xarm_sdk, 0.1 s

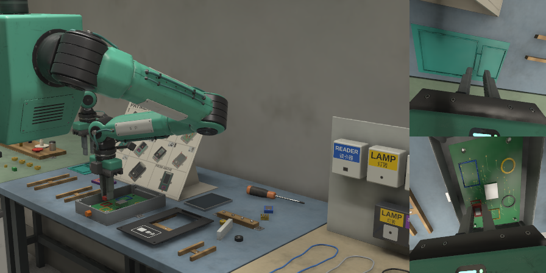R 341 44 47, 1 0 -100, -1 -100 0, 17. L 561 457 68, 0 1 -100, -100 0 0, 23. Base. Camera -654 -1344 638, 70 68 -23, 70 -72 0
right.set_servo_cartesian([341.5, 43.6, 47.3, 179.9, -0.5, -0.5])
right.set_gripper_position(130)
left.set_servo_cartesian([560.5, 456.7, 67.7, 179.7, 0.5, -90.2])
left.set_gripper_position(178)
base.move(0.0, 0.0, 0.0)

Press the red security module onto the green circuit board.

right.set_servo_cartesian([338.9, 45.8, 47.2, 179.9, -0.6, -0.4])
right.set_gripper_position(0)
left.set_servo_cartesian([560.6, 456.3, 67.9, 179.7, 0.6, -90.2])
